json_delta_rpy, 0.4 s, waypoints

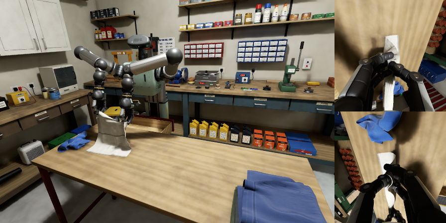R 546 -73 1052, 31 1 -95, -95 -1 -31, 0, tips 0 -5 145, 23 -5 144, 0 10 149, -23 -4 144. L 557 154 1020, 32 -1 -95, 95 0 32, 0, tips 0 5 143, 23 -2 144, 0 -12 148, -23 -2 144. Base. Camera 1318 817 1463, -83 -41 -37, -42 91 -5

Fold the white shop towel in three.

{"right": {"position": {"x": -34.4, "y": -0.9, "z": -34.3}, "rotation": {"roll": 0.1, "pitch": 3.1, "yaw": 0.0}, "thumb": {"thumb_x": 0.0, "thumb_y": 12.0, "thumb_z": -5.4}, "index": {"index_x": 0.0, "index_y": -0.3, "index_z": -0.2}, "middle": {"middle_x": 0.0, "middle_y": -13.3, "middle_z": -5.3}, "ring": {"ring_x": 0.0, "ring_y": -1.3, "ring_z": -0.6}}, "left": {"position": {"x": -30.8, "y": -0.2, "z": -33.6}, "rotation": {"roll": 0.2, "pitch": 3.1, "yaw": 0.0}, "thumb": {"thumb_x": 0.0, "thumb_y": -9.6, "thumb_z": -4.9}, "index": {"index_x": 0.0, "index_y": 1.0, "index_z": -0.4}, "middle": {"middle_x": 0.0, "middle_y": 11.1, "middle_z": -4.1}, "ring": {"ring_x": 0.0, "ring_y": 0.6, "ring_z": -0.5}}, "base": {"forward": -0.1, "left": 0.0, "turn_left": 0.0}}
